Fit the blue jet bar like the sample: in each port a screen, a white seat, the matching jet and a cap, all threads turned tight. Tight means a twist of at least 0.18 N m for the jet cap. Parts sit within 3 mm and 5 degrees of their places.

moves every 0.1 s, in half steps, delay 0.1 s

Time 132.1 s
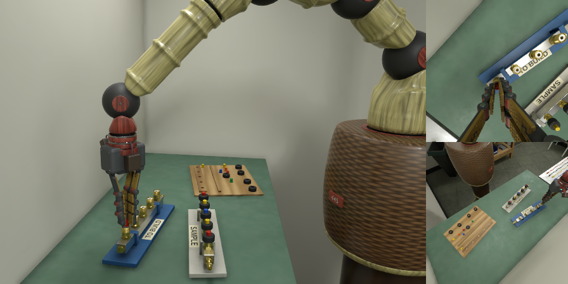C514 R449597448500600500569500572008e529459465

R503506501
R503502501
hold
hold
R503498501500500500512
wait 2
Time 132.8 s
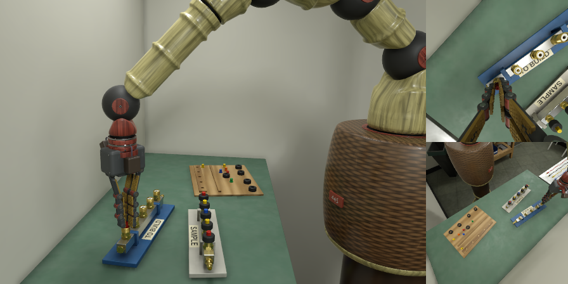C514 R449598448500600500569500572008e528460465

hold
hold
hold
hold
hold
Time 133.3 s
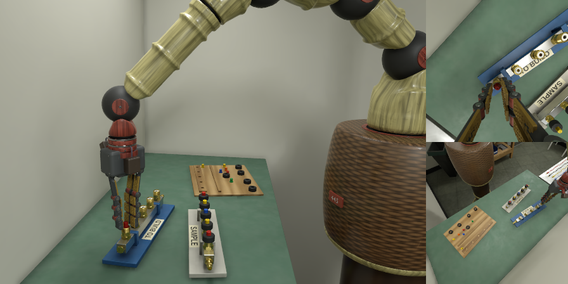C514 R449598448500600500569500572020e528461465

R504476509
R508458520
R520462550500502500500
R535482581500506500500
R539492601500506500500
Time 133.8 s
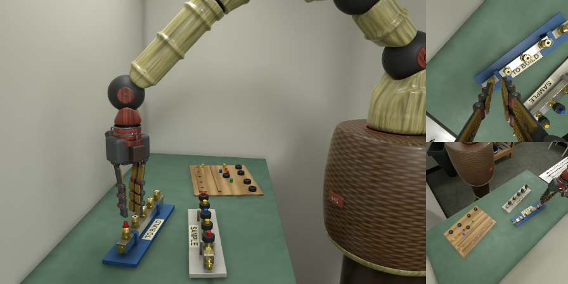C514 R452593455500600500570500572020e530455468

R538494603500506500500
R538498603500506500500
R539498601499506498500
R541496600501506497500
R541496600502506499500
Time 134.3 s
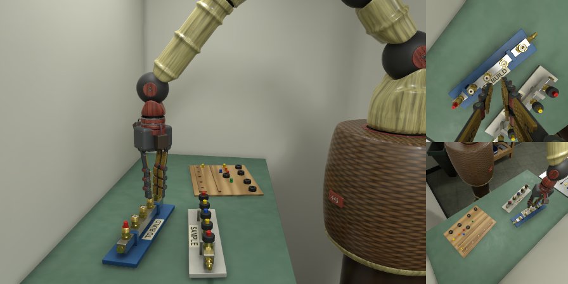C514 R463592486500600499574501567020e535446486

R541498600502506499500
R540496598502506499500
R540496598502508499500
R540496598502508499500
R541498600502506499500
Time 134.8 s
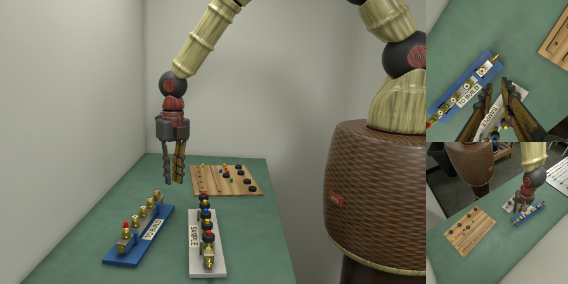C514 R472592510500600499578500562020e539443498

R538496599502506499500
R540494598500506500500
R542496597500506500500
R540498598503506501500
R539498596502506499500
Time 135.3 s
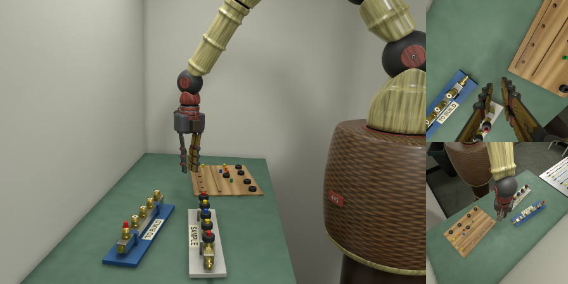C514 R482592538500600499581501558020e544441515

R539496596502506499500
R540496598502506499500
R540496598502506499500
R540496598502506499500
R538496599503506501500
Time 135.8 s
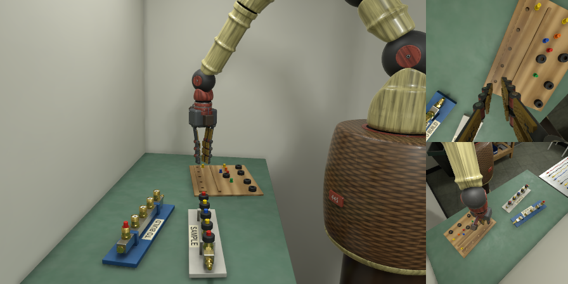C514 R493593565500600499585501553020e550442530

R540496598502506499500
R540496598502508499500
R538496599502508499500
R540498598502506499500
R540498598503506501500
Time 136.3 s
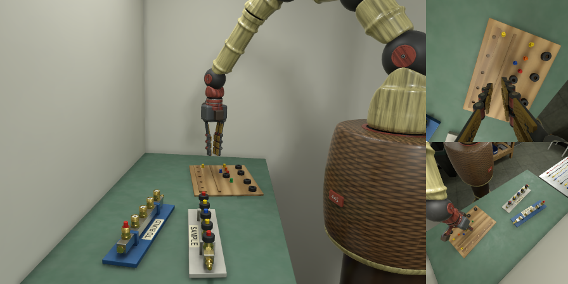C514 R503593593500600499588500548020e556446545

R540502598503506501500
R539510596502506499500
R536524589502506499500
R532538580502506499500
R525548557503506501500
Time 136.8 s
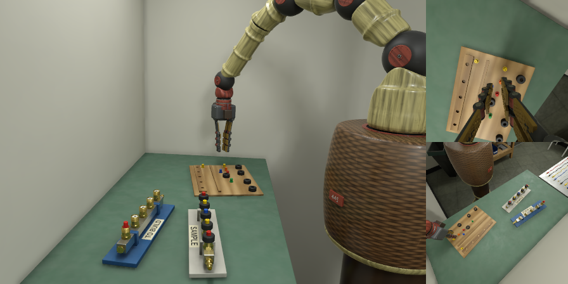C514 R512597619500600499590500543020e562455559

R515550533503506501500
R509542511503506501500
R503526501
R501512497
R501502497500502500500
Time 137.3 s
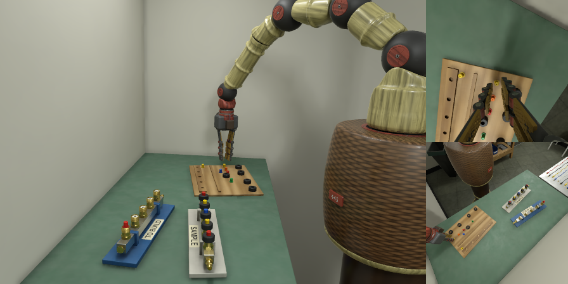C514 R515608626500600500592500539020e563467566

hold
R504496498
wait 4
R501496497
R502496495
hold
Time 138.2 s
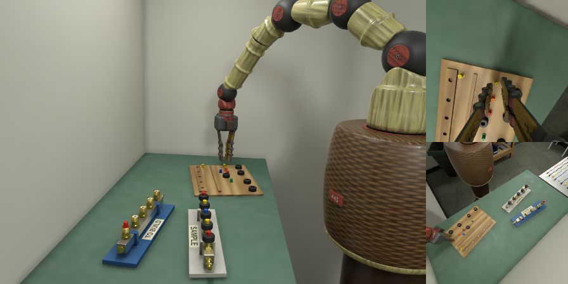C514 R515609626500600500592500538020e563467566

hold
hold
R501506497
R501516497
R503522497
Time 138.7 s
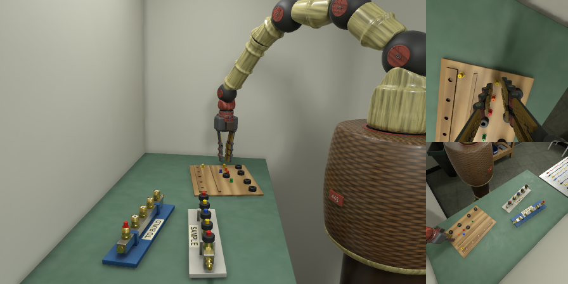C514 R515610625500600500592500538020e563468566

R502518499
R502514499
R504508498
R503502497
hold
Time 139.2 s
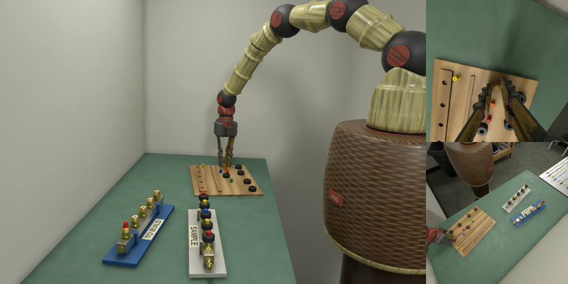C514 R515615625500600500592500538020e562472567

R501496497500500500488
R502496499
hold
hold
hold
